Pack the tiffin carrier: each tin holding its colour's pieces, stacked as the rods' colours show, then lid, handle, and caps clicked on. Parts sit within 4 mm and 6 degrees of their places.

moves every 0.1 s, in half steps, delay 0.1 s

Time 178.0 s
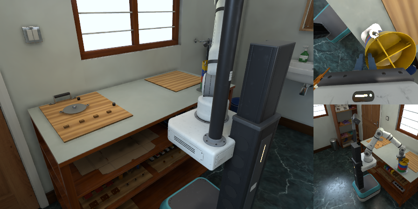C526 R600589579501600501485499599013e578486500

R500476500
R500460500
R500444500
R500442500
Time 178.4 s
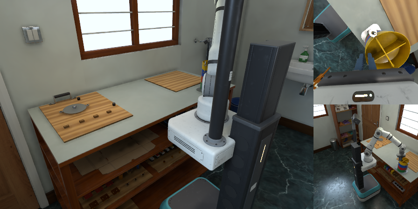C526 R600583579501600502485498599013e577485498

R500454500
R500472500
hold
hold
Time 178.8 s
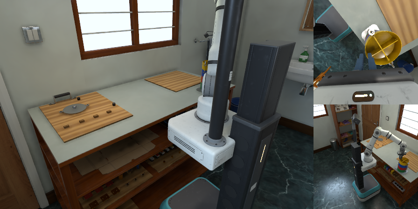C526 R600575579501600502485498599013e576484495

hold
R500500500
hold
B498500500
B490500500
B480500500
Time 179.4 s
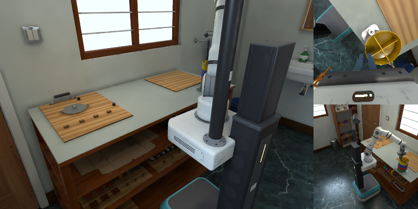C526 R600575579501600502485499599013e577484494

B470500500
B461500500
B454500500
B450500500
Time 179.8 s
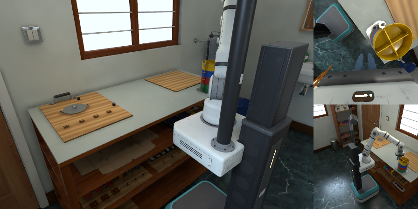C526 R609575568501600501485499599013e587484481

B448500500
B448500500
B451500500
B456500500
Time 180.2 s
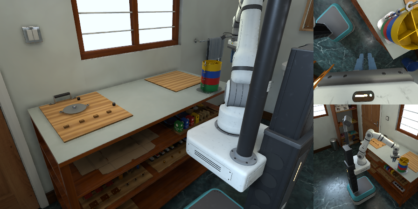C526 R620575552501600502485499599013e597484468

B464500500
B473500500
B484500500
B494500502
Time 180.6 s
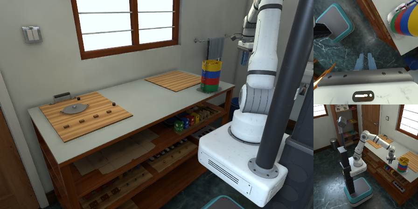C526 R630575539501600502485498599013e606484455

B499500507
B500500515
B500500527
B501500539
